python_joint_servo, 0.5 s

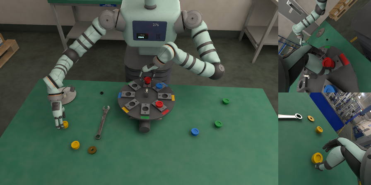R joints 34 51 -7 84 75 -79 22, 585 -401 44, 0 0 -100, 98 18 0, 51, tips 12 7 104, 18 71 105, 3 71 105. L joints 55 36 -45 133 93 -99 40, 332 1 125, 0 0 -100, -18 98 0, 29, tips 13 -17 105, 18 -59 105, 4 -58 105. Torso joints 219. Base. Camera 1142 18 822, -71 -6 -70, -7 100 -1
right.servo_j([0.585, 0.888, -0.122, 1.462, 1.309, -1.376, 0.377])
right.gripper.move(0.051)
right.move_thumb(0.012, 0.007, 0.104)
right.move_index(0.018, 0.071, 0.105)
right.move_middle(0.003, 0.071, 0.105)
left.servo_j([0.952, 0.622, -0.777, 2.317, 1.622, -1.720, 0.699])
left.gripper.move(0.029)
left.move_thumb(0.013, -0.017, 0.105)
left.move_index(0.018, -0.059, 0.105)
left.move_middle(0.004, -0.058, 0.105)
torso.move(0.219)
base.move(0.000, 0.000, 0.000)

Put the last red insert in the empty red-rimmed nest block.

right.move_thumb(0.012, 0.006, 0.104)
left.servo_j([0.945, 0.618, -0.781, 2.312, 1.611, -1.716, 0.692])
left.gripper.move(0.014)
left.move_thumb(0.015, -0.039, 0.099)
left.move_index(0.017, -0.045, 0.101)
left.move_middle(0.004, -0.051, 0.103)
